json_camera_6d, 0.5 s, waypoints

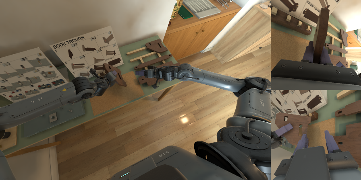R 32 -125 647, -77 -15 62, 63 -24 74, 52. L -153 -113 629, 13 -48 87, 77 -50 -39, 18. Base. Camera 703, 0 -36 -93
{"right": {"position": [0.032, -0.125, 0.647], "rotation": [-0.037, -0.960, -0.276, 0.631, -0.236, 0.739], "gripper": 0.052}, "left": {"position": [-0.153, -0.113, 0.629], "rotation": [-0.621, -0.722, -0.305, 0.772, -0.498, -0.394], "gripper": 0.018}, "base": [0.000, 0.000, 0.000]}

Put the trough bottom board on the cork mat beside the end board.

{"right": {"position": [0.095, -0.114, 0.661], "rotation": [-0.317, -0.700, -0.640, 0.580, -0.677, 0.453], "gripper": 0.054}, "left": {"position": [-0.246, -0.022, 0.615], "rotation": [-0.431, -0.829, -0.357, 0.897, -0.437, -0.067], "gripper": 0.000}, "base": [0.000, 0.000, 0.000]}
